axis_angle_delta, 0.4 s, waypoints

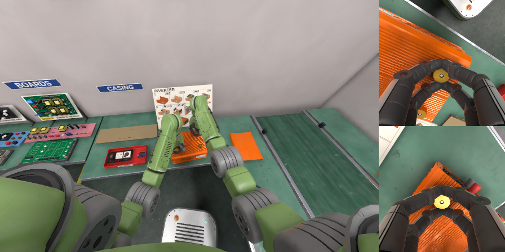R 590 19 922, 0 0 -100, -52 -86 0, 0, tips 19 -5 146, 18 5 146, -18 6 146, -18 -4 146. L 451 128 923, -1 0 -100, -69 72 0, 0, tips 19 4 146, 18 -6 147, -18 -5 146, -18 5 147. Base. Head 7 52. Camera 109 10 1603, 61 7 -79, 12 -99 0

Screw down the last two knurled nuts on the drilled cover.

right position: 0.0 0.0 0.0; rotation: 0.00 0.00 -1.00 37.5; thumb: 0.0 0.0 -0.2; index: 0.0 -0.1 -0.2; middle: 0.0 -0.3 -0.2; ring: 0.0 0.1 -0.2
left position: 0.0 0.0 0.0; rotation: 0.00 -0.01 -1.00 37.1; thumb: 0.0 0.1 -0.2; index: 0.0 0.4 -0.4; middle: 0.0 0.3 -0.3; ring: 0.0 -0.3 -0.4
base: 0.0 0.0 0.0
